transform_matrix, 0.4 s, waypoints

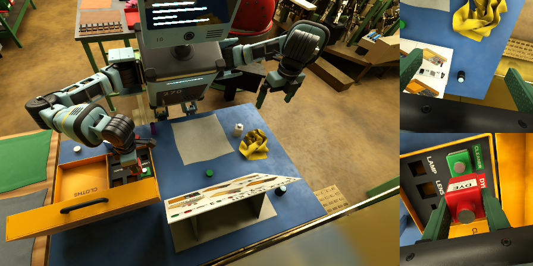R 473 -284 150, 1 1 -100, 100 1 1, 39. L 470 240 339, 0 0 -100, 0 100 0, 110. Base. Camera 864 -199 812, -56 24 -80, 32 95 6
right matrix: -0.005 1.000 0.011 0.473 1.000 0.005 0.006 -0.284 0.006 0.011 -1.000 0.150; gripper: 0.039
left matrix: -1.000 0.000 0.000 0.470 0.000 1.000 -0.001 0.240 0.000 -0.001 -1.000 0.339; gripper: 0.110
base: 0.000 0.000 0.000

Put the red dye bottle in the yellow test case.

right matrix: -0.006 1.000 0.010 0.467 1.000 0.006 0.003 -0.317 0.003 0.010 -1.000 0.113; gripper: 0.032
left matrix: -1.000 0.000 -0.001 0.470 0.000 1.000 0.000 0.240 0.001 0.000 -1.000 0.339
